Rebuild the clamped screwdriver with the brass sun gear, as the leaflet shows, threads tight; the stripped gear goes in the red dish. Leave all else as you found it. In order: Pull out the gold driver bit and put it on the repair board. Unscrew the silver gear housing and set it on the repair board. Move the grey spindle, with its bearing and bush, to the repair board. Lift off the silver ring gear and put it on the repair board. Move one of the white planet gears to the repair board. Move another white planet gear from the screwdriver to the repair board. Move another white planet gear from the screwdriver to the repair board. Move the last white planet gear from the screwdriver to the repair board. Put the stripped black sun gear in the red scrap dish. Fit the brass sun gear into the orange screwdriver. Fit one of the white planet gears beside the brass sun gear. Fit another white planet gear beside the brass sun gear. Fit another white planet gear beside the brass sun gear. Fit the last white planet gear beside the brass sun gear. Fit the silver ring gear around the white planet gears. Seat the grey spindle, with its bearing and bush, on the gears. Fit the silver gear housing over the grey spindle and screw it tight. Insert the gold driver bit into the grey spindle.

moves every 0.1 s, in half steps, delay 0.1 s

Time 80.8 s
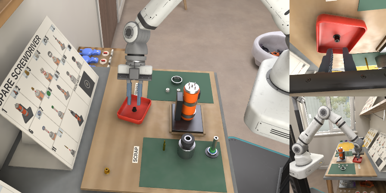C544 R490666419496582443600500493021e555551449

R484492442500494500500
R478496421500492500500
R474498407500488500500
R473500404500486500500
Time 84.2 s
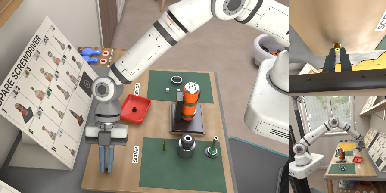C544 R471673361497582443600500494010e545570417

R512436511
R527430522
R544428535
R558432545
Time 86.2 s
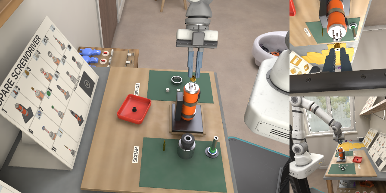C544 R534629410496582443600500493010e608522443

R500516500
R500504500
hold
hold
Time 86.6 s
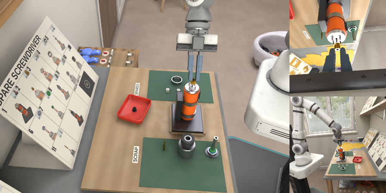C544 R534632410496582443600500493010e606522443

R500504500
R500508500
R500510500
R500510500
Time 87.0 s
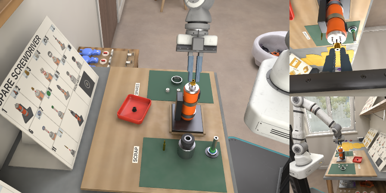C544 R534633410496582443600500493010e605523443

R500514500
R500518500
R500512500
hold
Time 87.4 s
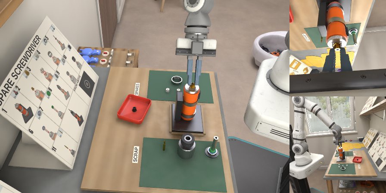C544 R534636410496582443600500493010e603523443

hold
R500502500500500500511
hold
hold
hold
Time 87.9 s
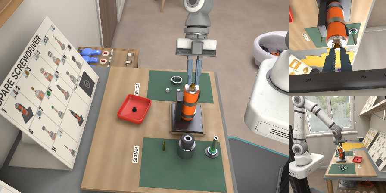C544 R534636410496582442600500493014e603523444

hold
hold
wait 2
R500488500
R501476504503498501500
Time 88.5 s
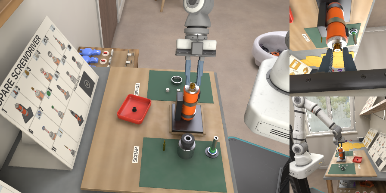C544 R534636410496582443600500493021e603523443

R503470516506494500500
R506476534510488499500
R510500564517476500500
R515528586527466503500
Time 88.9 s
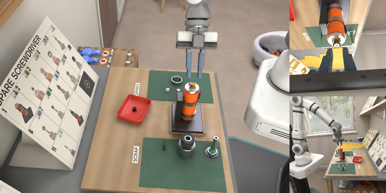C544 R535631414499584446600500498021e607522444

R515556590534458505500
R512576583537452508500
R509592569538450512500
R507600555537450515500
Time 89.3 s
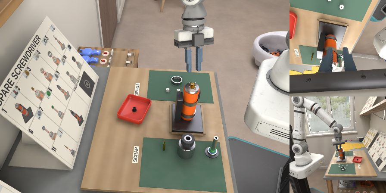C544 R538641432508594468596501528021e601524446

R503604539533454516500
R501600527529460517500
R501580515520470514500
R500558506512480511500
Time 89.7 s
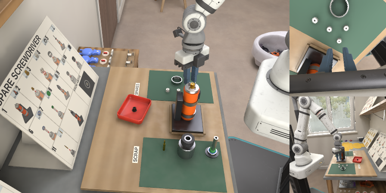C544 R539663442504600494581500559021e589528444

R499532503
hold
hold
hold
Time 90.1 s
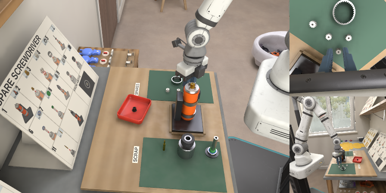C544 R538671443500600500575500566021e583531443

R501514502
R503524501
R501522502
R500514500
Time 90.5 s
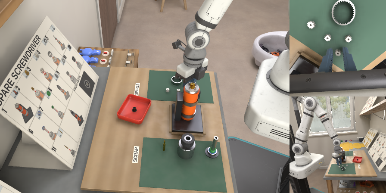C544 R539674443500600500575500566021e580532443

hold
hold
R500500500502498499479
hold
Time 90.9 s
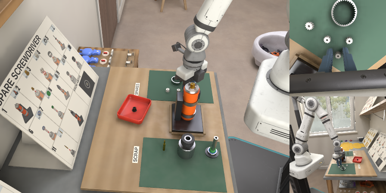C544 R538676443500600500576500566021e579533443

R500500500500500500500
hold
hold
hold
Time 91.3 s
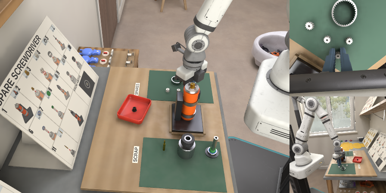C544 R538676443500600500575500566010e579533443

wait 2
R502478499
R502454499
R501434497
R498422494
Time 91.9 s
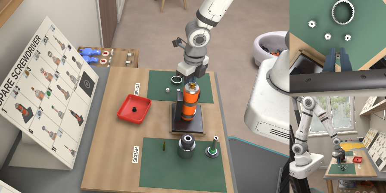C544 R539669443500600500575500566010e583530443

R496412489
R495406480
R491408469
R490414459
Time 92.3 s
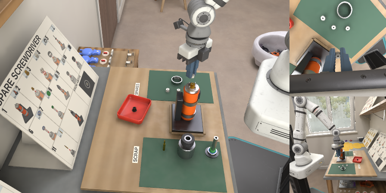C544 R538649440500600500575500566010e600524442

R485422446
R481432435
R480448424
R480466424
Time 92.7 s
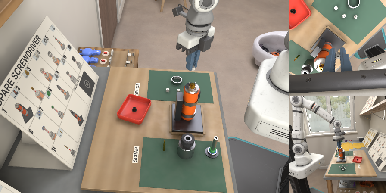C544 R534633427500600501575499566010e609522440

R483488440
R489506462
R495520480
R500524494
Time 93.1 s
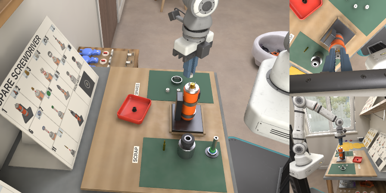C544 R531631416500600501575499566010e606523437

R500516500
hold
hold
R500500500
hold
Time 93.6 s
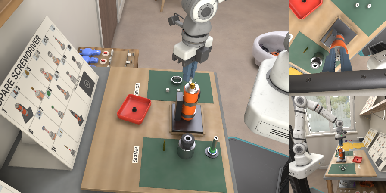C544 R531634415500600500575500566010e604523437

R501504502
R501506502
R500508500
R500510500
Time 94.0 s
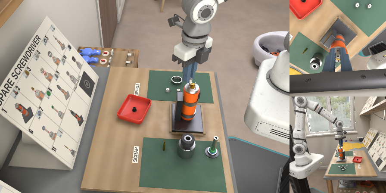C544 R531635415500600500575500566010e604523436

R500514500
R502516499
R502510499
hold
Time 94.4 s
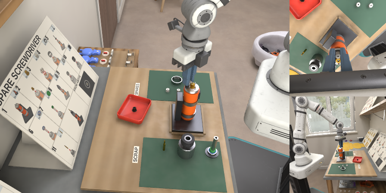C544 R531638415500600500575500566010e602524436

hold
R500502500500500500510
hold
hold
hold
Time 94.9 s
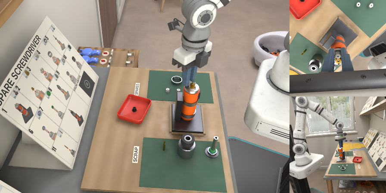C544 R531638415500600500575500566018e602524436

hold
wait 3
R500484500
R501470502
R505468513
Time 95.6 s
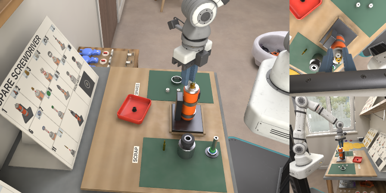C544 R531636415500600500575500566020e603523436

R508474529
R513490555
R518506576
R520526586
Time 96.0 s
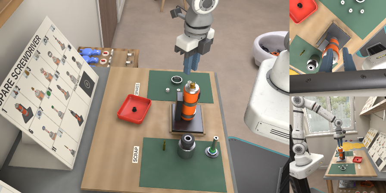C544 R533633424500600500575500566020e608522439

R519542584500500500500
R518558574
R517570566
R513582555
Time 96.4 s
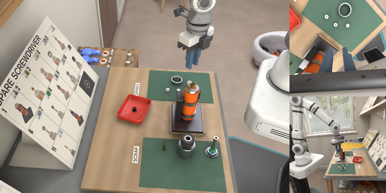C544 R538643441500600499575501566020e608522443

R511588543
R508590529
R504586518
R501570510
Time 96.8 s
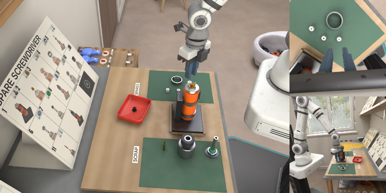C544 R540662450500600500575500566020e594526446

R501548504
R503524501
hold
hold
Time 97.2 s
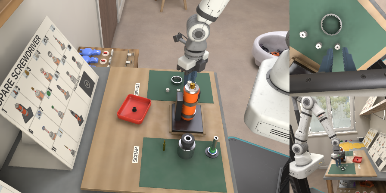C544 R540671451500600500575500566020e584530447

hold
R500512500
R500524500
R500522500
R500512500
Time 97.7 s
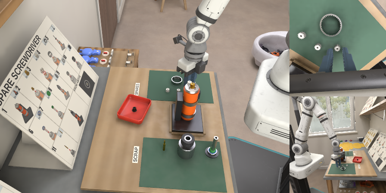C544 R540674451500600500575500566020e581532447

hold
R500502500
R500500500500500500480
hold
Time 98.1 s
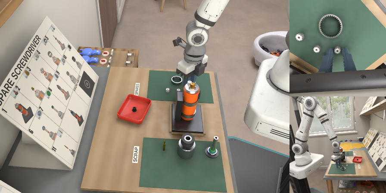C544 R540675451500600500575500566020e579533447

hold
hold
hold
hold
R500478500
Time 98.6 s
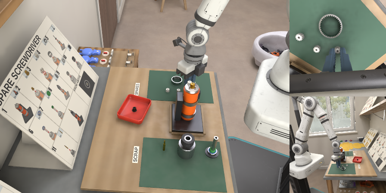C544 R540675451500600500575500566010e580533447

R499456498
R501436496
R500424489
R498416477
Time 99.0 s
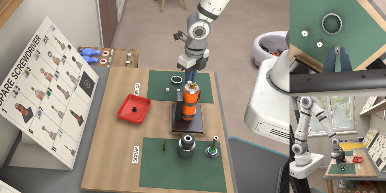C544 R540667450500600500575500566010e588528446

R499414466
R497416455
R497422442
R495430432
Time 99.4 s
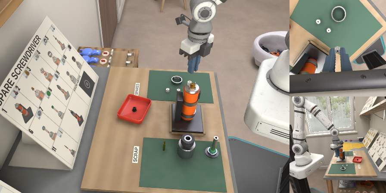C544 R540648443500600500575500566010e604523443

R495438425
R495446419
R494456415
R494468415
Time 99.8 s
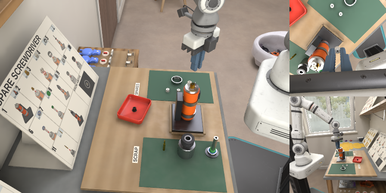C544 R538634427500600501575500566010e613521441

R496480421
R495498438
R497512461
R498524482
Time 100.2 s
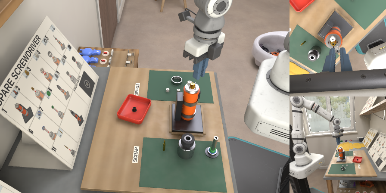C544 R537629411500600501575500566010e611522437

R501526496
R500518500
hold
hold
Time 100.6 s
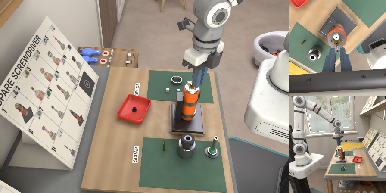C544 R537634408500600500575500566010e608522436

hold
R500502500
R500504500
R500508500
R500512500
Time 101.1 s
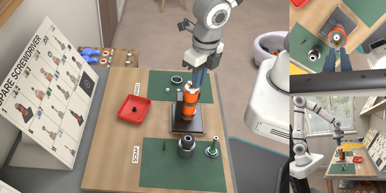C544 R537635408500600500575500566010e608522436

R501514502
R499514503
R498510501
R500504500
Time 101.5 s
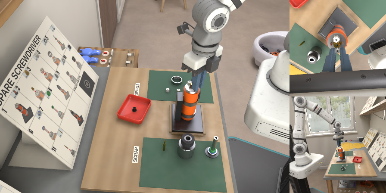C544 R537638409500600500575500566010e606523435

hold
hold
R500502500500500500510
hold
hold
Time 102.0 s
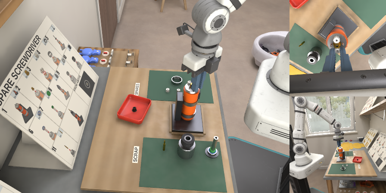C544 R537638409500600500575500566010e606523435

hold
hold
hold
R500484500
R499470503
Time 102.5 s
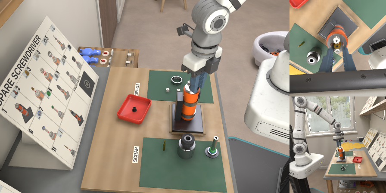C544 R537638409500600500575500566020e606523435

R493470515500492500500
R484476533499480498500
R470484559500462500500
R460494580500444500500
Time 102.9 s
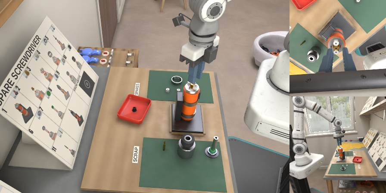C544 R534632414500600499568500574020e608522437

R455514590500432500500
R453532591501424502500
R459552582503418501500
R467570569503416501500
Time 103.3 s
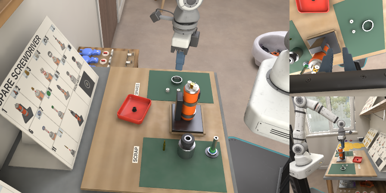C544 R525636433500600499521501598020e602523440

R472586554503416501500
R479596541501420502500
R487600528500428500500
R493598517502436499500
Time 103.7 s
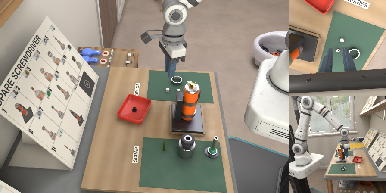C544 R520655444500600499461501592020e587529443

R496580508501454502500
R499556503501472502500
R501528502501486502500
hold
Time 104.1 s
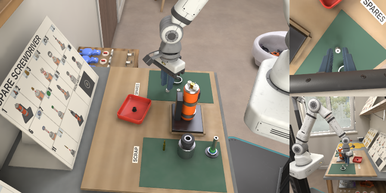C544 R519671446500600500435500576020e574536444

R502500499
hold
R500502500
R500512500
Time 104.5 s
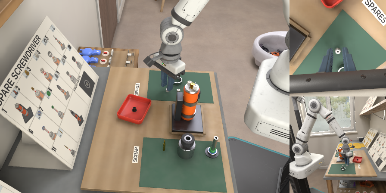C544 R519671446500600500434500575020e573536444

R500524500
R500522500
R502512499
R502506499
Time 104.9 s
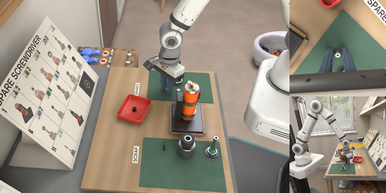C544 R519675446500600500434500575020e570538444

hold
hold
R500498500500500500480
hold
hold
